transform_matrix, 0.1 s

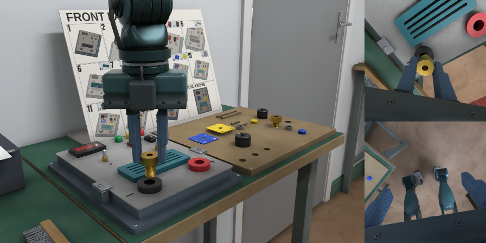R 412 -63 270, 0 0 -100, 0 -100 0, 110. L 133 562 73, 0 0 -100, -19 -98 0, 25. Base. Camera -338 581 269, 94 -14 -30, -15 -99 -1
right matrix: 1.000 0.000 0.000 0.412 0.000 -1.000 0.001 -0.063 0.000 -0.001 -1.000 0.270; gripper: 0.110
left matrix: 0.981 -0.194 0.001 0.133 -0.194 -0.981 -0.004 0.562 0.002 0.003 -1.000 0.073; gripper: 0.025
base: 0.000 0.000 0.000

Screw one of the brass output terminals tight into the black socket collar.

right matrix: 1.000 0.000 0.000 0.412 0.000 -1.000 0.000 -0.063 0.000 0.000 -1.000 0.270
left matrix: 0.982 -0.190 -0.001 0.132 -0.190 -0.982 -0.003 0.563 0.000 0.003 -1.000 0.072; gripper: 0.000
